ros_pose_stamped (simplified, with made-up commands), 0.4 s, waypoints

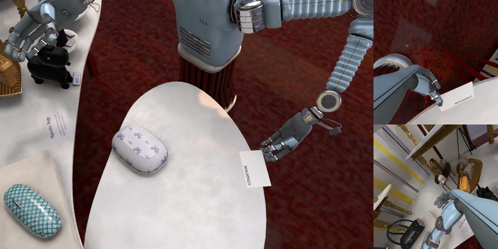R 635 -58 380, 75 63 -23, 50 -76 -42, 108, tips 16 23 126, 25 155 127, 7 155 127, -11 156 122, -28 156 103. L 258 455 2, 91 -41 1, -1 0 100, 30, tips 16 -66 127, 25 -113 128, 6 -112 128, -11 -113 122, -28 -116 106. Camera 805 549 842, -44 -36 -82, -66 75 3
right_pose: {position: {x: 0.6346, y: -0.0584, z: 0.3801}, orientation: {x: -0.779, y: -0.099, z: -0.521, w: 0.335}}
right_gripper: {position: 0.1080}
right_thumb: {thumb_x: 0.0161, thumb_y: 0.0228, thumb_z: 0.1263}
right_index: {index_x: 0.0249, index_y: 0.1553, index_z: 0.1273}
right_middle: {middle_x: 0.0065, middle_y: 0.1551, middle_z: 0.1273}
right_ring: {ring_x: -0.0114, ring_y: 0.1558, ring_z: 0.1225}
right_little: {little_x: -0.0280, little_y: 0.1559, little_z: 0.1030}
left_pose: {position: {x: 0.2577, y: 0.4553, z: 0.0020}, orientation: {x: 0.593, y: 0.382, z: 0.385, w: 0.595}}
left_gripper: {position: 0.0305}
left_thumb: {thumb_x: 0.0163, thumb_y: -0.0655, thumb_z: 0.1265}
left_index: {index_x: 0.0248, index_y: -0.1128, index_z: 0.1277}
left_middle: {middle_x: 0.0063, middle_y: -0.1122, middle_z: 0.1277}
left_ring: {ring_x: -0.0111, ring_y: -0.1130, ring_z: 0.1224}
left_little: {little_x: -0.0276, little_y: -0.1160, little_z: 0.1063}

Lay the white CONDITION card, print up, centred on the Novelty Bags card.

right_pose: {position: {x: 0.6351, y: -0.0592, z: 0.3791}, orientation: {x: -0.779, y: -0.098, z: -0.521, w: 0.335}}
left_pose: {position: {x: 0.2743, y: 0.4475, z: -0.0010}, orientation: {x: 0.594, y: 0.384, z: 0.384, w: 0.594}}
left_thumb: {thumb_x: 0.0162, thumb_y: -0.0652, thumb_z: 0.1273}
left_index: {index_x: 0.0248, index_y: -0.1126, index_z: 0.1276}
left_middle: {middle_x: 0.0063, middle_y: -0.1120, middle_z: 0.1277}
left_ring: {ring_x: -0.0111, ring_y: -0.1128, ring_z: 0.1223}
left_little: {little_x: -0.0276, little_y: -0.1159, little_z: 0.1063}
